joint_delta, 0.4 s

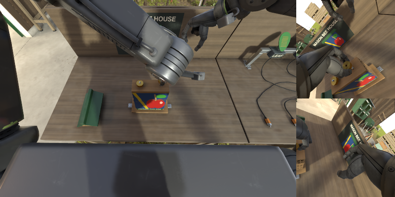R joints 130 56 -116 117 100 -53 21, 481 -152 311, 0 0 -100, 77 64 0, 40, tips 13 13 104, 20 66 105, 5 66 105, -8 34 56, -18 33 50. L joints 132 5 -111 126 81 -71 121, 374 -50 240, 0 1 -100, -100 1 0, 20, tips 11 -23 104, 19 -55 105, 6 -56 105, -8 -35 47, -18 -35 43. Torso joints 713. Base. Camera 118 -1 564, 48 1 -88, 1 -100 0

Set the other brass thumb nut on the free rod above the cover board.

R499500500499500500499501t500500500i501500500m500500500r500500500l500500499 L489489492499485502513485t502487496i499506498m500506498r499499500l500499499 B500500500
